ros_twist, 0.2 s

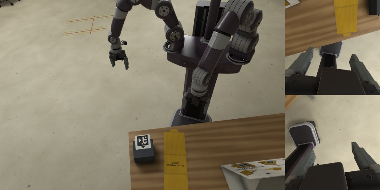R 205 -516 278, 0 0 -100, 0 -100 0, 94. L 412 33 301, 0 0 -100, 0 -100 0, 94. Base. Camera 1018 66 1075, -58 -31 -75, -39 92 -9

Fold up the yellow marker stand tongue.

right_twist: {linear: {x: 0.003, y: -0.002, z: -0.002}, angular: {x: 0.00, y: 0.00, z: 0.00}}
right_gripper: {position: 0.094}
left_twist: {linear: {x: 0.003, y: -0.002, z: -0.001}, angular: {x: 0.00, y: 0.00, z: 0.00}}
left_gripper: {position: 0.094}
cmd_vel: {linear: {x: 0.093, y: 0.163}, angular: {z: -0.62}}
